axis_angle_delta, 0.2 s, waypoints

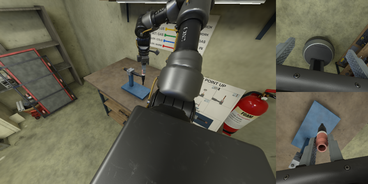R 300 -660 1075, -2 -1 -100, -53 85 0, 24. L 627 86 1103, 0 0 -100, 0 -100 0, 110. Base. Head -66 43. Camera 84 -76 1443, 30 -67 -68, -91 -41 0

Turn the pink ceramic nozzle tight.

right position: 0.0 0.0 0.0; rotation: -0.01 -0.02 -1.00 27.6; gripper: 1.8
left position: 0.0 0.0 0.0
base: 0.0 0.0 0.0
head: 0.1 0.0
